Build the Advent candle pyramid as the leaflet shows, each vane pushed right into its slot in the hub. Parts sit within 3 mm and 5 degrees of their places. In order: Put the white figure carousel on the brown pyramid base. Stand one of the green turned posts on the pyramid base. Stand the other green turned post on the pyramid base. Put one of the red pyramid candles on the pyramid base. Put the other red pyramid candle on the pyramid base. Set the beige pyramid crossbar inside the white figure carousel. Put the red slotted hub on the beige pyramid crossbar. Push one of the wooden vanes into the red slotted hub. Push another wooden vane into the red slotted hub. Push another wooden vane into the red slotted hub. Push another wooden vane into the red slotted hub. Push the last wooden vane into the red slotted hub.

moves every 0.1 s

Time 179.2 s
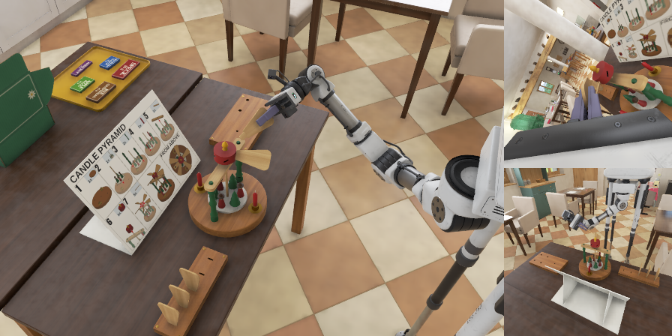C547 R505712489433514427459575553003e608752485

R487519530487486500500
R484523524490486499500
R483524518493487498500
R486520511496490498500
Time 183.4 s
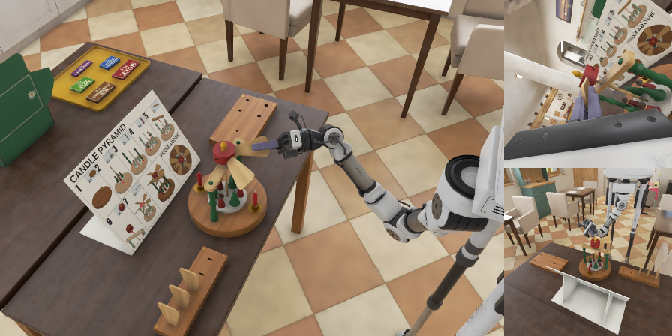C547 R502726476402500481489582556003e618785451

R501500487500520500500
R500500488500519501500
R500500490500517501500
R500500492500512500500
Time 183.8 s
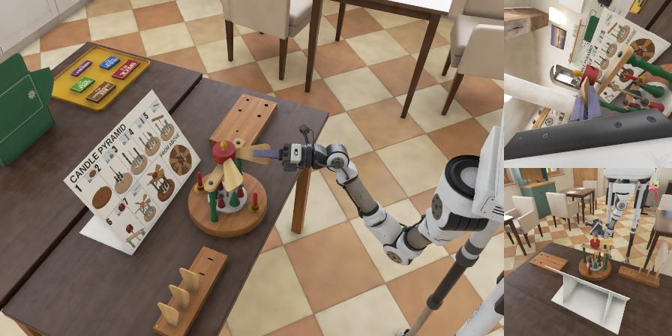C547 R502726471400500508504582557003e616791436

R500499495500508500500
hold
hold
hold
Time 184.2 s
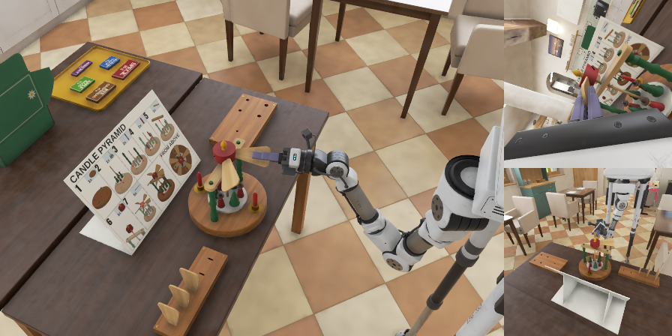C547 R502726470401500515509582556003e615792432

hold
R500500500500501500521
hold
hold
hold
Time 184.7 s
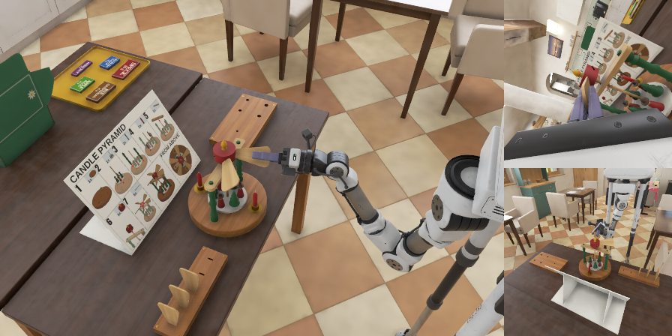C547 R502726470401501515509582556011e615792432

hold
hold
hold
R505500499
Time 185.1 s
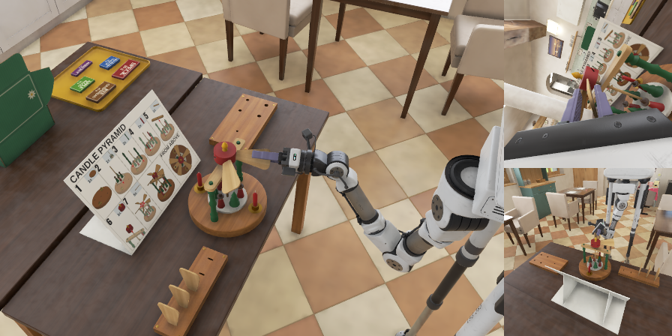C547 R502726470401500516509582556024e615792432

R511501497
R515505491500499500500
R513510482501498500500
R507518470501495498500
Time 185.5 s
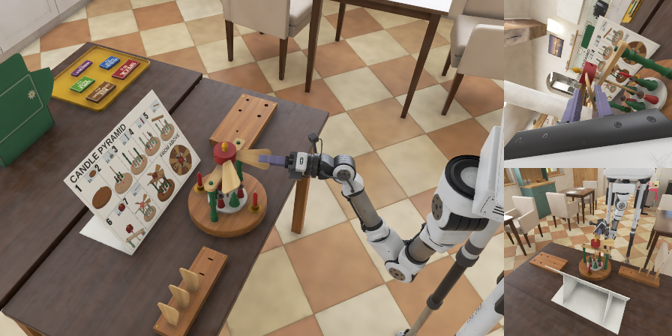C547 R507728466401500514509582557024e616794422

R501524459501492496500
R495529452502490493500
R489530448503489491500
R484528447503489489500
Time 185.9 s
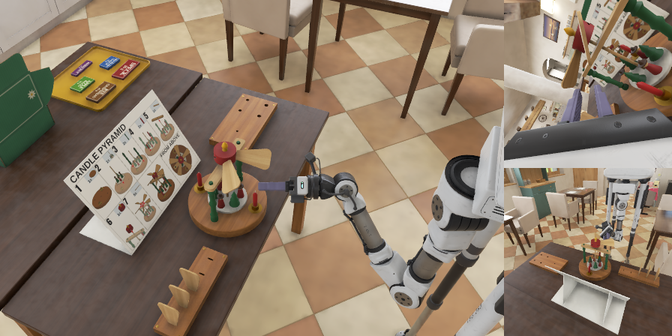C547 R506739448400509502508579560024e616795404

R481526447503488487500
R478523449503488485500
R477520451503488484500
R477516455503489483500e482492573
